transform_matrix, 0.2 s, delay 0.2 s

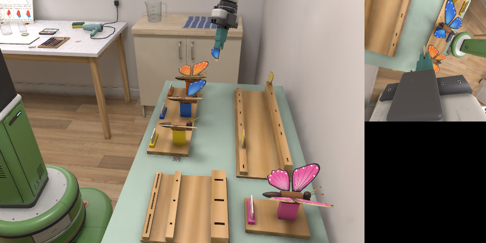R 740 185 236, -21 -35 -91, -82 -44 36, 2. Base. Camera 630 -910 638, -2 83 -56, 100 2 -2
matrix: 0.527 -0.824 -0.208 0.740 -0.827 -0.440 -0.349 0.185 0.196 0.356 -0.914 0.236; gripper: 0.002
base: 0.000 0.000 0.000

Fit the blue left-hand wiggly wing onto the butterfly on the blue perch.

matrix: 0.741 -0.634 -0.222 0.698 -0.645 -0.580 -0.498 0.176 0.187 0.512 -0.839 0.234; gripper: 0.000
